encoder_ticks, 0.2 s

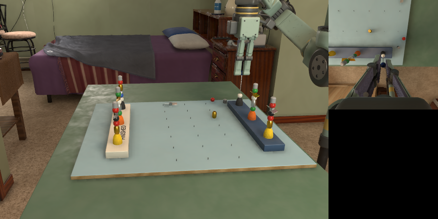R joints 87 106 -51 134 -51 104 -124, 480 -64 144, 0 0 -100, 1 -100 0, 13. Torso joints 600. Base. Camera 774 783 355, -7 -93 -37, -100 8 0
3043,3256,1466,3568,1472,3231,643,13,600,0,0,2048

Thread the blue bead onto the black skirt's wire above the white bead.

3042,3253,1461,3573,1468,3228,644,9,600,0,0,2048
